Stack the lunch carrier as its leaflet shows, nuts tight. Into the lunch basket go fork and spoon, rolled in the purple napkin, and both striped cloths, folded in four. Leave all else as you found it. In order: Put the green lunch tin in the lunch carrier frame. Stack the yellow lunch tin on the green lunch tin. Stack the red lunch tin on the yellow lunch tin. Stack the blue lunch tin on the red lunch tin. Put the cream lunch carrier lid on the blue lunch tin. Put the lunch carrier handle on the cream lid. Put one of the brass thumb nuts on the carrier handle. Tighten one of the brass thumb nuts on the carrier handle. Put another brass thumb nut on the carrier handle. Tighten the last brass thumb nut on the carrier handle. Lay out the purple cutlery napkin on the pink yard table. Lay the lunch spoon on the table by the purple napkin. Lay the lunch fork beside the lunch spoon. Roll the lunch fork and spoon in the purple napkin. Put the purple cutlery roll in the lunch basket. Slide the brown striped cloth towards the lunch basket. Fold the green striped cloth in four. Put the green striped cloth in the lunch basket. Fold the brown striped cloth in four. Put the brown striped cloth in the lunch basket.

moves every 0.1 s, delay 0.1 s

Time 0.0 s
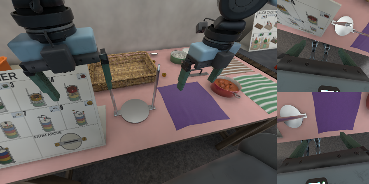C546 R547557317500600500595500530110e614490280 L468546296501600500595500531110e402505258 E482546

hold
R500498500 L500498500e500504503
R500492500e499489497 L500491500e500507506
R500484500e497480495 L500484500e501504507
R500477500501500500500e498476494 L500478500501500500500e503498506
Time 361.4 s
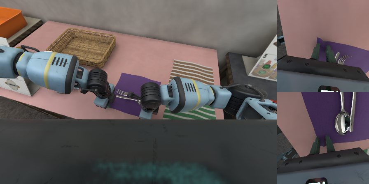C560 R510636295500600500530500595020e588582291 L463636310500600500531500595020e397541298 E500560

hold
R501503500500500500496 L500502501500500500496
hold
L500503500
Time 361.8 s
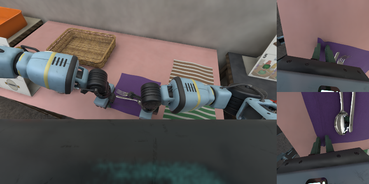C560 R510636295500600500530500595016e588582291 L463636310500600500531500595017e397541298 E500560

hold
R501502500500500499495 L500502500500499500495
R501503500
L499502500500500500500
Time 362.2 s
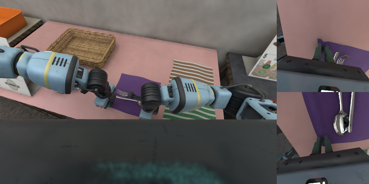C560 R510636295500600500530500595012e588582291 L463636310500600500530500595012e397541298 E500560

hold
R501503500500501500497 L500503500500500500497
L500503500500500500497
hold
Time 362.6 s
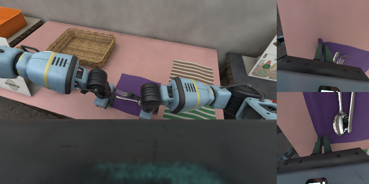C560 R510636295500600501530500595008e587582291 L463636310500600500530500595008e397541298 E500560

L499502501
R501503500499500500497 L499502501500500500497
hold
R501502500500500500505 L500503500500500500505
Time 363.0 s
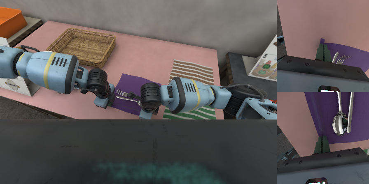C560 R510636295500600500530500595002e588582291 L463636310500600500530500595002e397541298 E500560

hold
R501503500500500499497 L499502500500500501497
hold
hold
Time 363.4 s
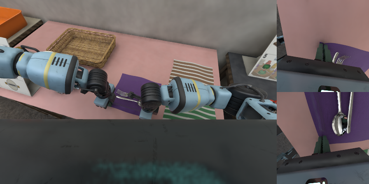C560 R510636295500600500530500595002e587582291 L463636310500600500530500595002e397541298 E500560

hold
L499503500
R501503501500500500504 L499503500500500500504
hold
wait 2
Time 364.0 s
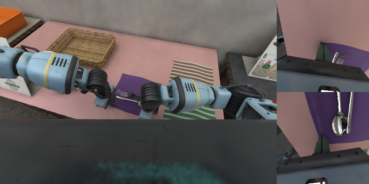C560 R510636295500600500530500595002e587582291 L463636310500600501531499595002e397541298 E500560

hold
R501501501 L500500501
R501498502 L500497503
R502494504 L501493505
R502490505 L501490505
R503490506 L502490506
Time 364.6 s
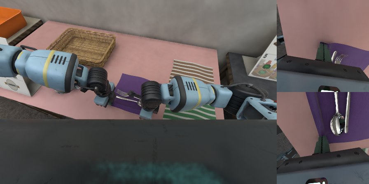C560 R511634296500600500530500595002e588581291 L463634311500600501531499595002e397540298 E500560

R503491508 L503491509
R504491510 L503491511
R504492511 L503492512
R504494511 L503494511
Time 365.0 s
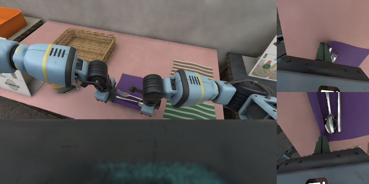C560 R512630300500600500530500595002e589579292 L464629315500600501530499595002e397538298 E500560

R504495511 L503495512
R504496512 L504497513
R504498513 L504499514
R504500513 L504501513
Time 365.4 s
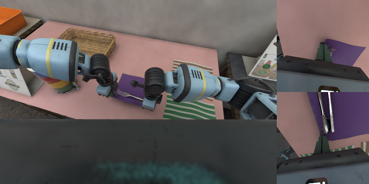C560 R513628305500600500530500595002e590576293 L466627321500600501531500595002e399537299 E500560

R504501513 L504501513
R505502513 L504502514
R504503512 L503503513
R504504511 L503503511
